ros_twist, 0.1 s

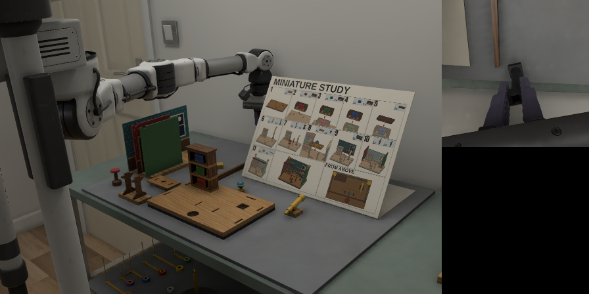R 929 110 85, 0 0 -100, -28 96 0, 15. Base. Camera -173 -848 543, 65 68 -33, 71 -70 -7

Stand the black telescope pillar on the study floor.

twist: {linear: {x: -0.004, y: -0.003, z: 0.155}, angular: {x: 0.00, y: 0.00, z: 0.00}}
gripper: {position: 0.000}
cmd_vel: {linear: {x: 0.000, y: 0.000}, angular: {z: 0.00}}
